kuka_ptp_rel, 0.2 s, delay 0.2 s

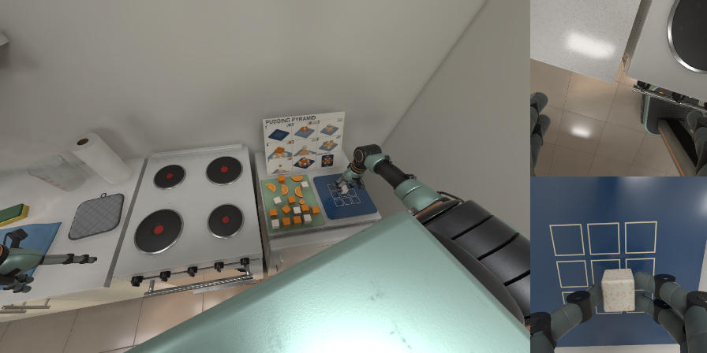R joints -4 52 77 53 -78 -87, 384 -569 69, 0 0 -100, 24 97 0, 27, tips 0 -22 145, 12 21 146, -12 22 146. L joints 4 59 107 62 -102 105, 419 457 244, 0 0 -100, 0 -100 0, 126, tips 0 75 145, 12 -74 147, -12 -74 147. Torso joints 888. Base. Head -24 54. Camera 120 -30 790, 54 -24 -81, -41 -91 0

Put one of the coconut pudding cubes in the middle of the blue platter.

R: PTP_REL {A1 -0.14, A2 -0.07, A3 0.18, A4 -0.50, A5 0.34, A6 0.85}
R: GRIP(11.5)
